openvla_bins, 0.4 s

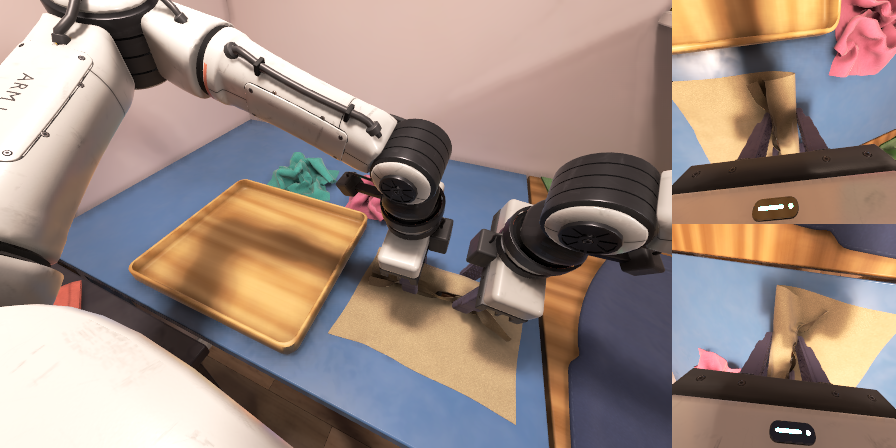R 207 105 442, 3 46 89, -40 82 -41, 44. L 133 81 468, 24 53 81, 40 -82 42, 44. Base. Head 32 42. Camera 398, 0 -74 -67

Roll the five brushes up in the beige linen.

126 127 124 156 137 119 82 127 127 124 155 136 119 83 128 128 128 128 128
